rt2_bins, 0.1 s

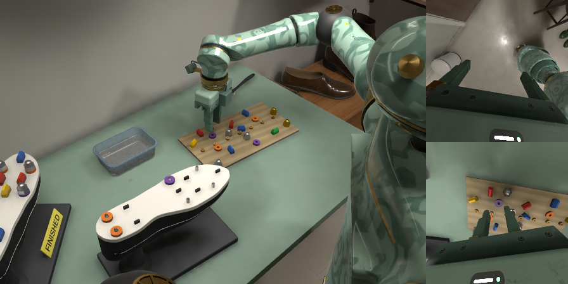R 473 -428 62, 0 1 -100, -30 -95 -1, 31. L 202 579 301, 0 0 -100, 0 -100 0, 110. Base. Camera 273 466 787, 16 -74 -66, -97 -23 2

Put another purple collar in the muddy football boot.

0 128 127 124 129 128 126 182 128 128 128 128 128 128 0 128 128 128
